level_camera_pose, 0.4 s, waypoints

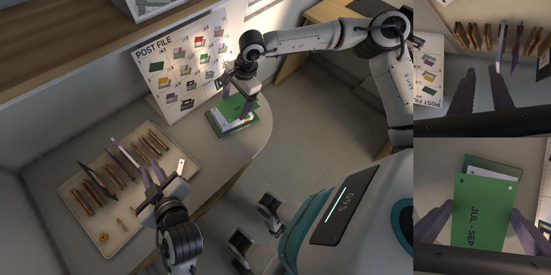R 132 585 435, 0 100 0, -54 0 84, 103. L -142 540 171, -45 53 72, -70 29 -65, 24. Camera 1507, 4 89 45, 100 -5 0
R533646359500600500446500584103 L464635293455553572430529435024

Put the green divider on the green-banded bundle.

R535647362500600501455499589097 L457637293437550560431501427024
